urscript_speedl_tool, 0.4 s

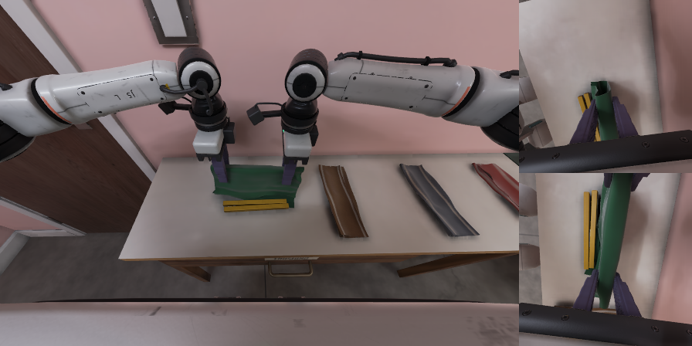R 74 381 290, 0 100 0, 4 0 100, 29. L -98 381 298, 0 100 0, 4 0 100, 29. Base. Head 0 52. Camera 1273, 0 79 61, 100 0 0

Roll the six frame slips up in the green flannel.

speedl(in_tool([0.000, 0.000, 0.000, 0.01, 0.00, 0.01]), a=5) # right
rq_move(202) # right
speedl(in_tool([0.000, 0.000, 0.000, 0.00, 0.00, 0.00]), a=5) # left
rq_move(203) # left
set_base([0.000, 0.000, 0.000])
set_head([0.00, 0.00])
